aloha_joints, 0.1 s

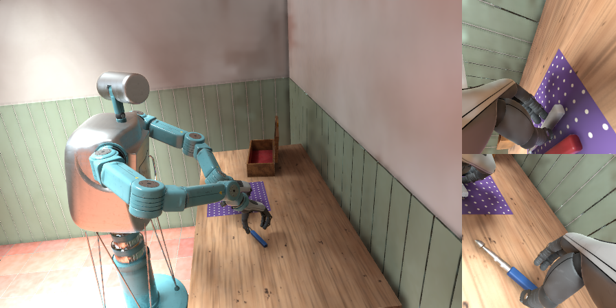R joints 100 58 -107 99 70 -38 27, 577 -273 49, 0 0 -100, 91 41 0, 47, tips 15 15 125, 21 76 125, 4 78 125. L joints 81 -16 -96 57 30 -108 78, 542 -10 25, -4 53 -85, -96 -26 -11, 17, tips 14 -28 125, 21 -58 126, 5 -61 126. Torso joints 241. Base. Camera 512 -1332 796, 0 92 -39, 100 -4 -9
[1.421, -0.285, -1.679, 0.990, 0.523, -1.883, 1.368, 0.17, 0.014, -0.028, 0.125, 0.021, -0.058, 0.126, 0.005, -0.061, 0.126, 1.744, 1.012, -1.869, 1.721, 1.224, -0.662, 0.471, 0.49, 0.015, 0.015, 0.125, 0.021, 0.076, 0.125, 0.004, 0.078, 0.125, 0.241, 0.000, 0.000, 0.000]

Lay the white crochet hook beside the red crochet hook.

[1.431, -0.280, -1.670, 1.007, 0.526, -1.897, 1.364, 0.31, 0.015, -0.022, 0.124, 0.021, -0.068, 0.125, 0.005, -0.069, 0.126, 1.718, 1.003, -1.870, 1.723, 1.182, -0.647, 0.508, 0.42, 0.015, 0.019, 0.125, 0.021, 0.073, 0.125, 0.004, 0.073, 0.125, 0.241, 0.000, 0.000, 0.000]
